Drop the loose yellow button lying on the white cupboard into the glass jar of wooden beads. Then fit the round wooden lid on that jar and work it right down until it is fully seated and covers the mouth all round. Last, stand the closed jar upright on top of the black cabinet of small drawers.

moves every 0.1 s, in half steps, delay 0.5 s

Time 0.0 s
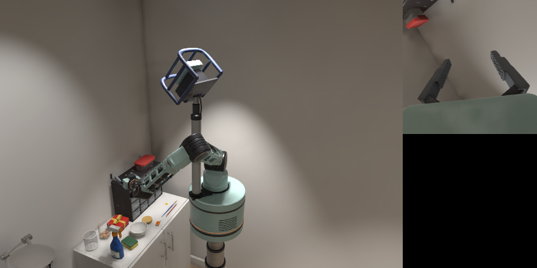C521 R392698592439507579421491439080e497629535

hold
R504506497500500498500
R509516492497498496500
R517538482494498491500
R529560470491496485500
R544586455488494478500
R562604443483490473500e519498494
R579614434480490469500
R590616428479490467500
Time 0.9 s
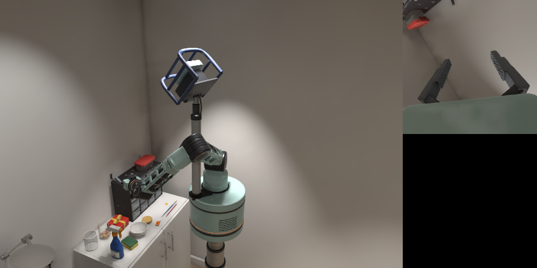C521 R394701591438510578421492439080e498629535

R599612424481488467500
R606606425483488465500
R614598425483488465500e527490501
R620590426483488465500
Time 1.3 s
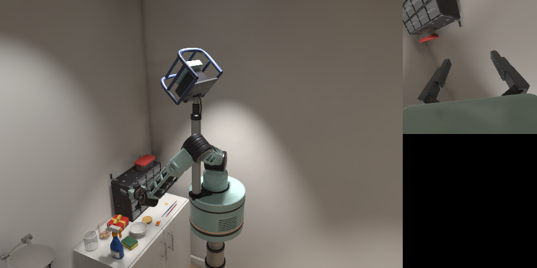C521 R404719582437527573424498435080e501629534

R629582428485486464500e512482512
R633572430485486466500e503478516
R638562433487486466500
R642554436487484466500e497478517
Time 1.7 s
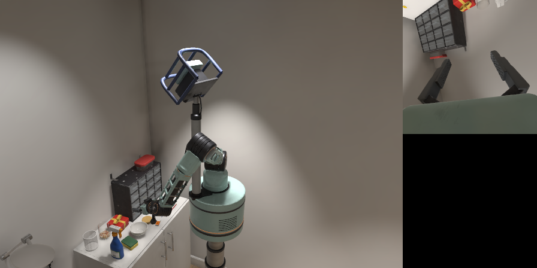C521 R424739568440547564429507429080e505628534

R649546437489484465500
R652538442489482465500
R655530448489482465500
R660522453491480465500e513482514
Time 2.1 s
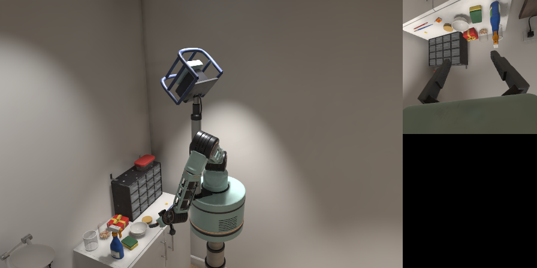C521 R448753555447565554439515422080e508625535

R661512459493478465500e505482515
R660504463494478467500e509482515
R661496467494476467500
R666490472494474467500
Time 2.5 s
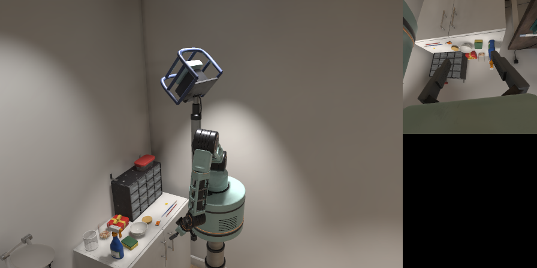C521 R476761545456578544452521415080e510621538

R666480484496472468500
R664474493496472468500
R662468497496470468500e532478516
R661462501496468470500
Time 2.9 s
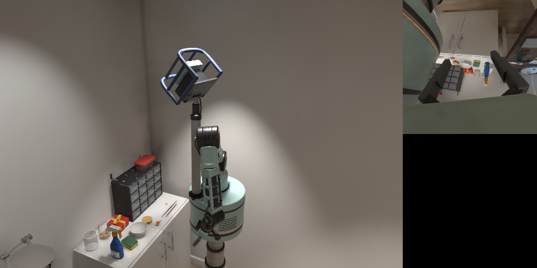C521 R505762538468588536470526408080e512618540

R657454512496464470500
R651448522499464472500
R647440525499462472500
R646436529497460472500
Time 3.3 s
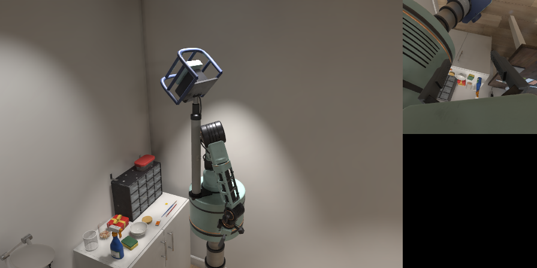C521 R536758537481594528493527404080e518615543

R641430536497458472500e524476528
R637424543497456474500
R633418544495452476500
R629412544493450477500
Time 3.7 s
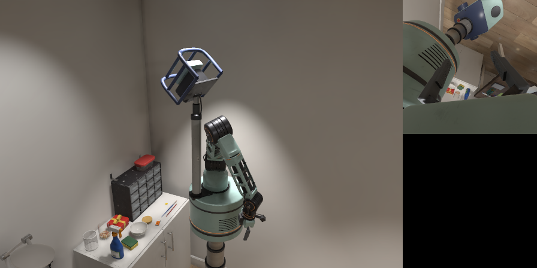C521 R564749540491597524520525405080e523611546

R623406548493448477500
R618402551493446477500
R609396546492446479500
R601392540488446480500
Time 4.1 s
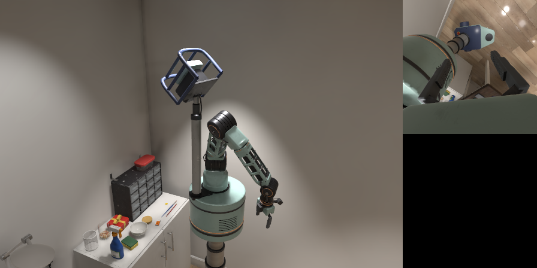C521 R590735548501598520549517414080e528606551

R587396530487450484500
R569408521487456486500
R551428509492466491500
R531452502495478493500
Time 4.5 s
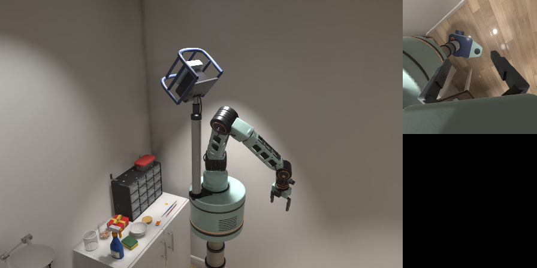C521 R612717557508598517576505436080e530603556

R516474499497488496500
R506488499
hold
R502500498
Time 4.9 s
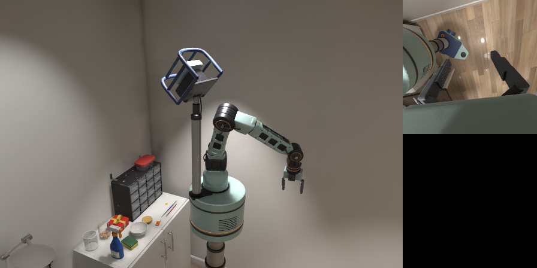C521 R625700562513598513592493460080e532601559

hold
R500500500
Re502496510
hold
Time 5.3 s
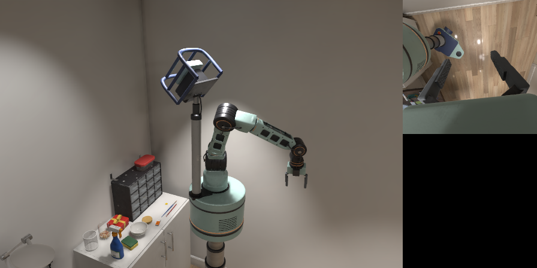C521 R627696562514598512593491466080e532601559

R500498500500502500500
R502498500500504498500
R502498498498506498500e501490514
R502498498497506496500e502486520
R504496497497508496500e503484526
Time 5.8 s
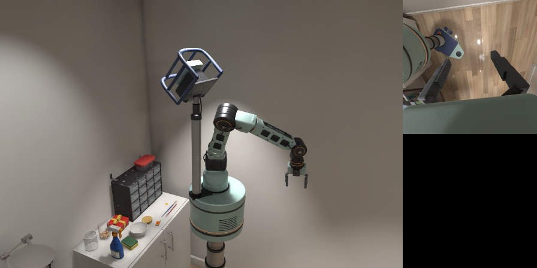C521 R627696562514598512593491465080e532600560

R503496495499510496500e501484528
R503496493499512494500
R502494491497514493500e501480536
R504492489495516493500e500476543
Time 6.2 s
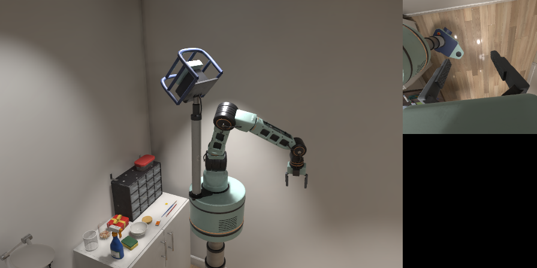C521 R628696562515598511592490463080e532599562

R506490487494518491500e504476550
R507488484494518491500e502476553
R504484479494520489500e501476557
R503478473491522487500e499476559
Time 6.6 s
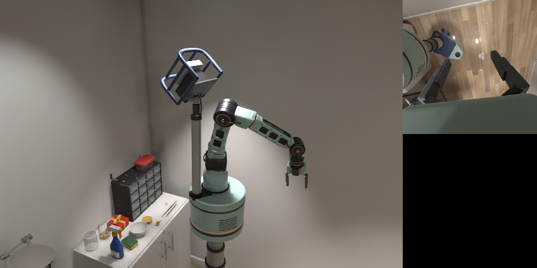C521 R628695561519598509589487457080e532596568

R504474469487524486500e500476565
R503466461485526487500e501478569
R501458455481526487500e500480575
R498448447479528486500e501482579
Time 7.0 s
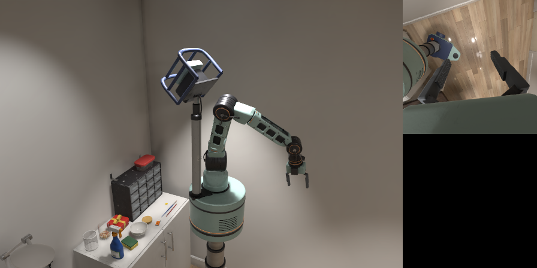C521 R629694558525597503583480448080e533591577

R497434443473528487500
R494420438469530488500
R494404436465530488500
R491386434459530490500
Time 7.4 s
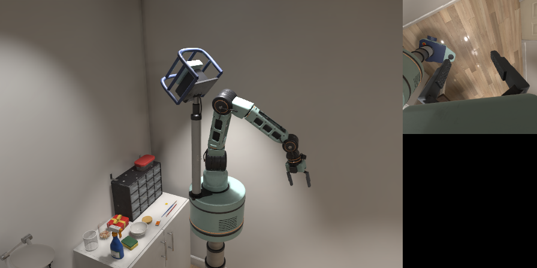C521 R630688552533594491572469438080e532587590

R490366437453530491500
R489346441447532492500
R488330449441534491500e520508604
R491316463437534490500e526512601
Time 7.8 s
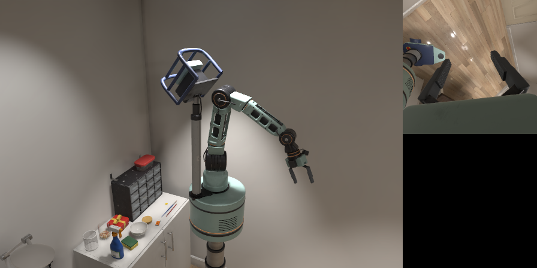C521 R629676541537588469557453433080e533584606

R494306479434532486500e529518598
R500298498431528483500e533522597
R508292519429526479500e539528596
R514286542426522478500e544534593
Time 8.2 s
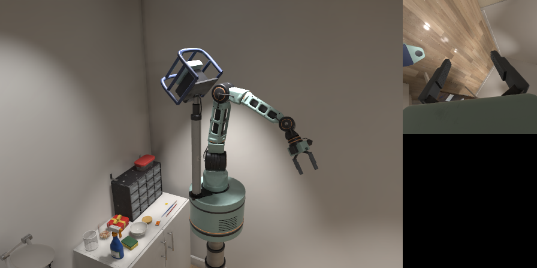C521 R628650530533571438540430441080e535585624

R526284570424516474500e550542592
R540282602419510473500e555548593
R555288636419500471500e559556593
R572312661430490473500e556560591
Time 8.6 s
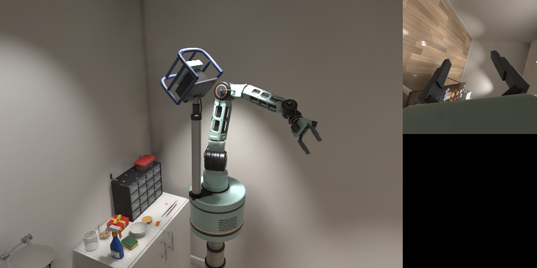C521 R627615526523537410523408468080e540588641

R567376638462480481500e536552572
R548446580497478493500e512528542
R525498522521476502500e489506516
R517518495530476506500e478494500
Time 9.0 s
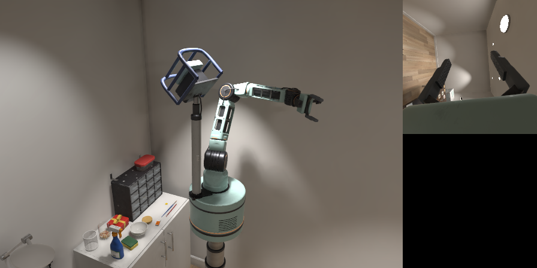C521 R632575540516487402505401514080e548596658

R519520494530472506500e475490495
R523516504525470503500e474488493
R524508510521470502500e474488491
R523498512516470499500e473486489
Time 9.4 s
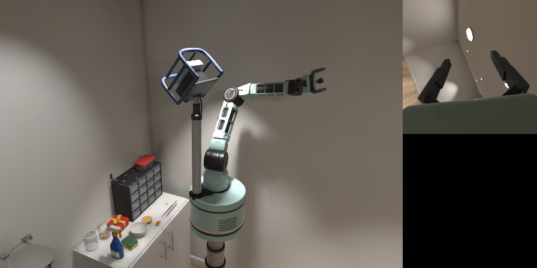C521 R642555562524467409491406532080e552602667

R523488516514468497500e475486488
R522478518509468494500e475488488
R516470519506470491500e478490490
R512464520504472489500e477490488
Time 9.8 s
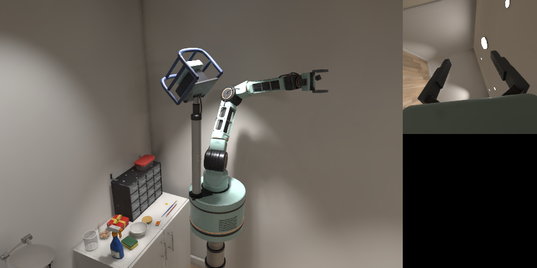C521 R646558562541484410491401513080e547600666

R508458519501474485500e479488488
R503452518499476484500e479490488
R499450515497480482500e482490489
R492446512495482483500e482492489
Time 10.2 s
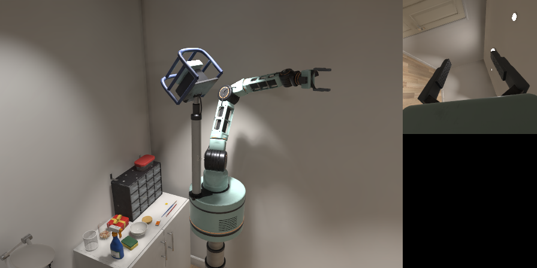C521 R650556565558490419487401503080e543598664

R487446509495484483500e484492489
R483446505494488481500e484492489
R480448502496490480500e486492490
R478450500496492480500
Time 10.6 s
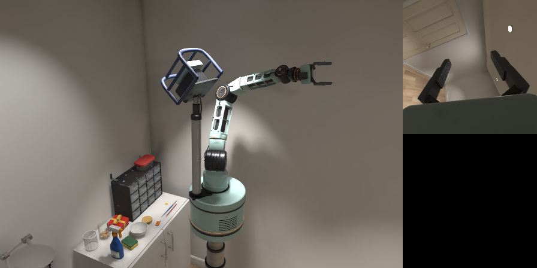C521 R651548569569485429478403500080e540596662

R475452499496494480500
R475456495497498482500
R474460493497498482500
R474464493497500484500
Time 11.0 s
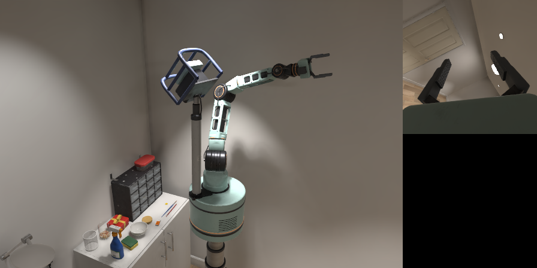C521 R649538570573474436467406500080e537595660

R474468493497500486500
R474470493498500488500e491496494
R478474492500502488500e490496492
R480478490500502490500e492496491
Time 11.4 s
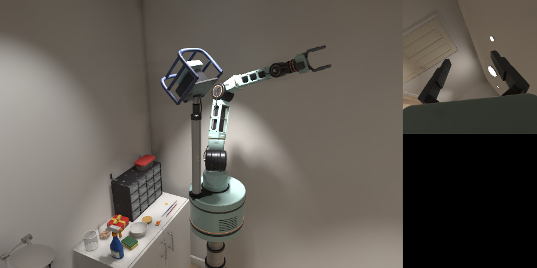C521 R644530570571465439456410501080e535594658

R482484491500502490500e495498495
R484486493e495498497
R487490494501502494500e495498497
R491492494e497498496
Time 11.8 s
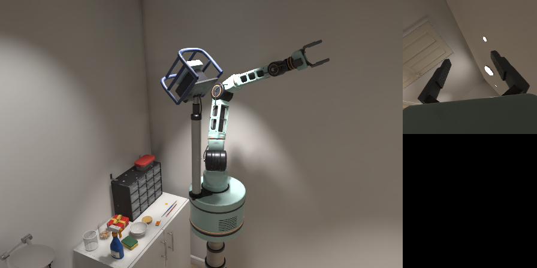C521 R639524569568458440448415502080e533593657

R495494495e498498498
R497496496500500498500
hold
hold
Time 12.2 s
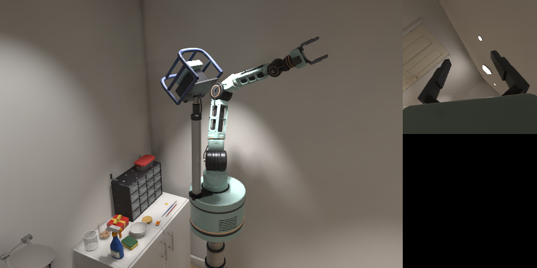C521 R636521567565454439443418502080e532593656

hold
hold
R491494494498504500500
R475488486498508498500
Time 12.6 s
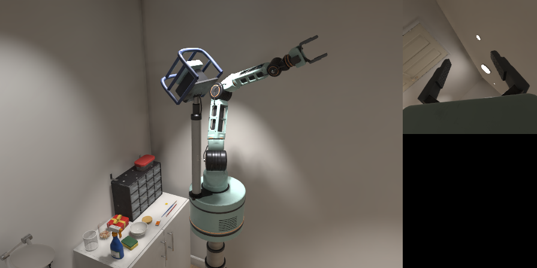C521 R635520567563453439442419502080e531592656

R452478475496518499500
R428468463493526497500
R398456455491538498500
R372450451489546496500
R352446459489554494500
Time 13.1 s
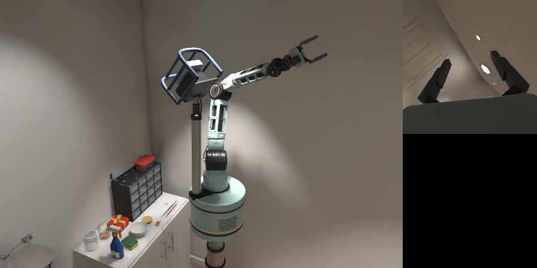C521 R634519566563453438442419504080e532592656

R342446473489558494500
R339450490488560492500
R340456506488562492500
R344462524488562488500
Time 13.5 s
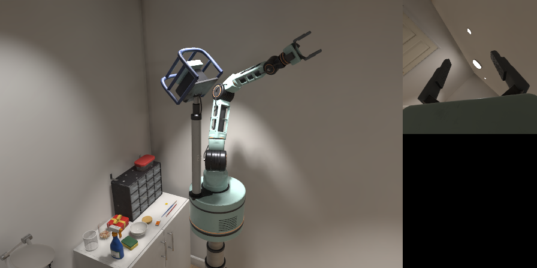C521 R619513559550449430443420518080e541597663

R351468539489562486500
R358476556488562482500e648564431
R365484569486560480500e637560410
R370492586483558477500e624558395
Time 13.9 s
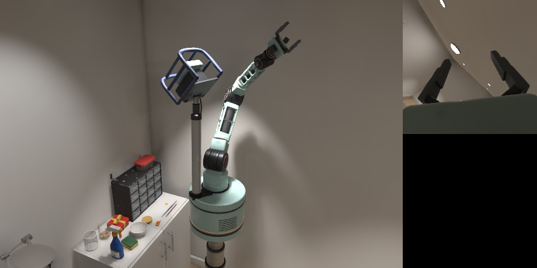C521 R591504554521442421451424543080e561605667

R377498599481556475500e607552381
R386508616478554472500
R394516628474552470500
R405526641470548469500
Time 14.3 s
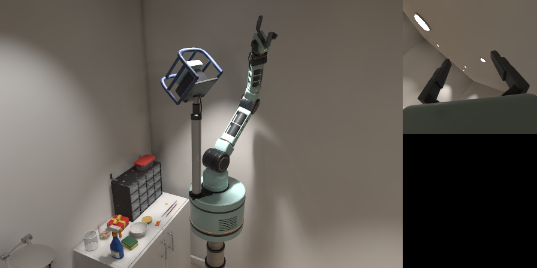C521 R563498562485436425466432565080e586616657

R415536649465542468500
R428546654461538469500
R437554657457534470500
R446562655455530470500e502508382
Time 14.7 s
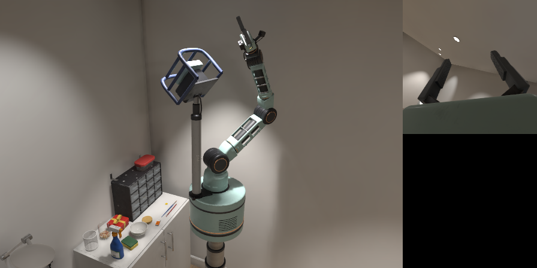C521 R541498580451433444481445581080e603625637

R452570654454526472500e491500390
R458580651452522475500e483494403
R463586648449520477500e478490417
R469594645447518478500e473486426
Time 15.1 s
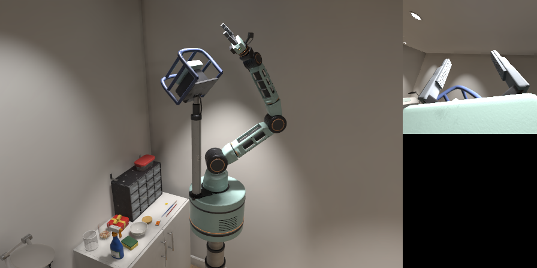C521 R524506611425437478497470595080e610629616

R472600640447516480500e467480435
R475606633448514482500
R478612629446512484500
R481620622444510484500
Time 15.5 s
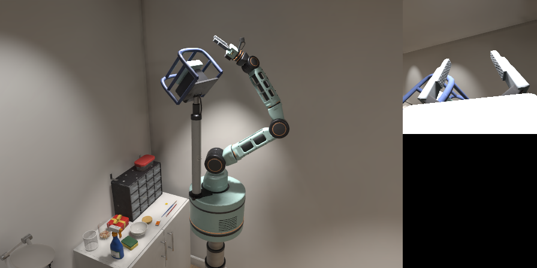C521 R517518635416446503507494600080e608629599

R483626613444510486500
R484630605445510488500
R484634599445510488500
R485640591443508491500
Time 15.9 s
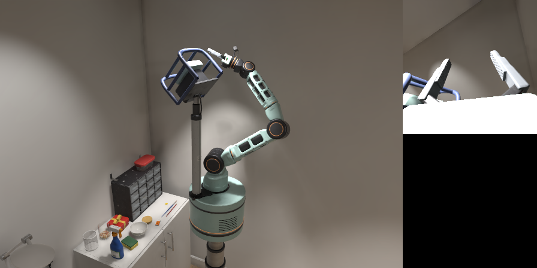C521 R512537660411462526518525595080e603626589

R485646582443508491500
R487650572441510491500
R488652563441510491500
R486656552441510491500
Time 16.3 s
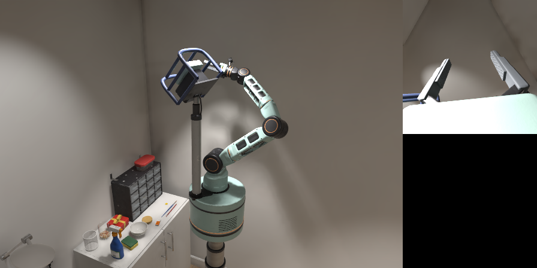C521 R509560681411482542526555580080e596620583

R486660541442508493500
R486662531442510493500
R488664521441510491500
R487666509439510491500
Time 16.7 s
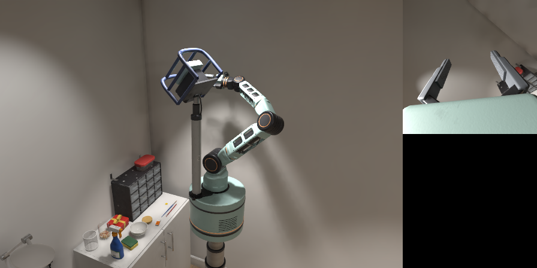C521 R506587696413504549534578553080e587613582

R487666498439512491500
R489662488441512491500
R491654475443512489500
R492632469449510489500
